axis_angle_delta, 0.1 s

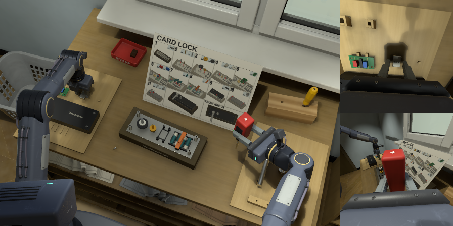R 544 -314 282, 43 85 -31, 89 -45 1, 42. L 606 338 37, 0 0 -100, 2 -100 0, 36. Base. Camera -81 -298 1413, 46 17 -87, 36 -93 1

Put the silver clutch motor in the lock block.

right position: 0.0 0.0 0.1; rotation: 0.89 -0.45 0.02 0.1; gripper: 3.2
left position: 0.0 0.0 -0.9; rotation: -0.28 -0.88 -0.38 0.1
